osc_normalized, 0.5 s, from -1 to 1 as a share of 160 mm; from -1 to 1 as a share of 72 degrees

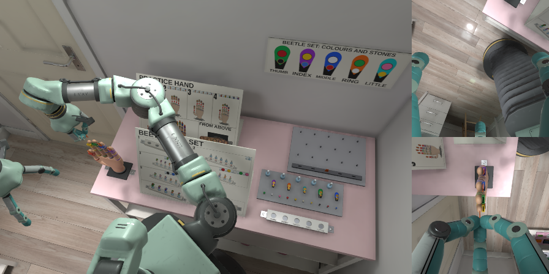R 571 -102 307, 3 -7 -100, -5 100 -7, 0, tips 0 -9 146, 7 3 146, -5 3 145. L 442 101 397, 0 0 -100, 0 -100 0, 142, tips 0 82 147, 71 -41 147, -71 -41 147. Base. Camera -131 -108 1149, 41 -28 -87, -68 -73 -8

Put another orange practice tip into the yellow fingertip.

[0.024, 0.033, -0.162, 0.000, 0.000, 0.000, 1.00, 0.000, -0.010, 0.006, 0.012, 0.012, 0.009, -0.014, 0.008, 0.009, -0.001, -0.002, 0.001, 0.000, 0.000, 0.000, -1.00, 0.000, 0.000, 0.000, 0.000, 0.000, 0.000, 0.000, 0.000, 0.000, 0.000, 0.000, 0.000]
